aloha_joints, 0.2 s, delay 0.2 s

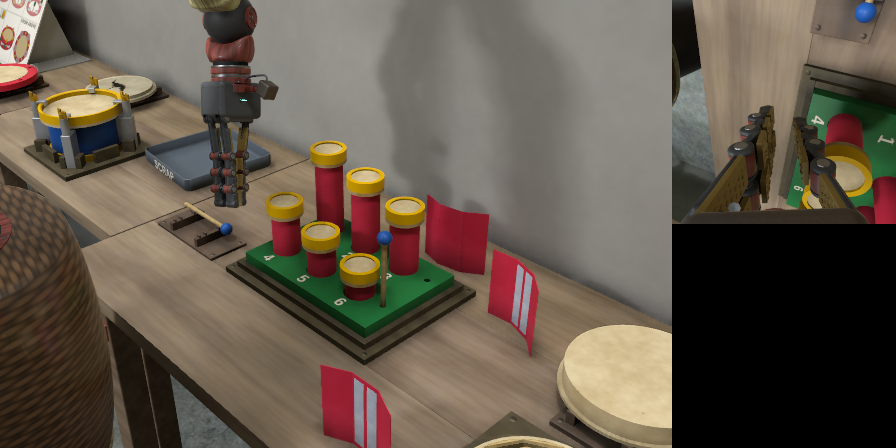R joints -24 19 49 78 -13 54 -77, 482 146 150, -23 -31 -92, 90 30 -32, 18. Torso joints 407. Base. Camera 12 -890 732, 47 73 -50, 83 -55 -2
[-0.421, 0.332, 0.864, 1.363, -0.235, 0.939, -1.339, 0.14, 0.407, 0.000, 0.000, 0.000]

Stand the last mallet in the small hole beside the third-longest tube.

[-0.400, 0.301, 0.886, 1.376, 0.142, 0.758, -1.546, 0.14, 0.407, 0.000, 0.000, 0.000]
